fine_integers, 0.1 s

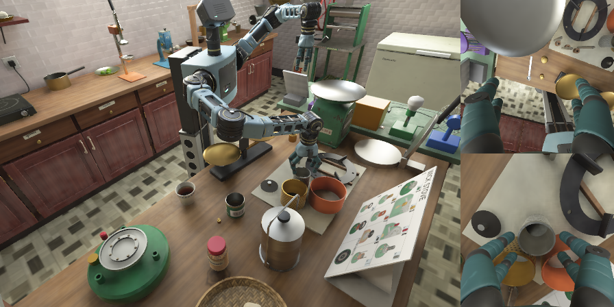R 543 -220 119, 0 0 -100, 90 43 0, 67, tips 18 -42 131, 19 41 131, -19 42 131, -19 -42 131. L 435 184 418, 0 0 -100, 0 -100 0, 112, tips 19 66 131, 19 -66 131, -19 -66 131, -19 66 131. Base. Camera 599 -1045 815, -34 71 -61, 92 39 -5
54330,-21996,11946,16726,26558,-19,6713,1842,-4185,13113,1857,4148,13114,-1857,4164,13125,-1857,-4185,13114,43485,18395,41841,31416,0,-25,11170,1857,6610,13104,1857,-6607,13105,-1857,-6607,13105,-1857,6614,13101,0,0,0

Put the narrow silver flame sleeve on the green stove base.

54161,-21983,11012,16727,26558,-23,6757,1844,-4174,13091,1857,4182,13114,-1857,4160,13121,-1857,-4134,13111,43497,18412,41836,31416,0,-16,11170,1857,6610,13104,1857,-6607,13105,-1857,-6607,13104,-1857,6614,13101,-5,-9,2
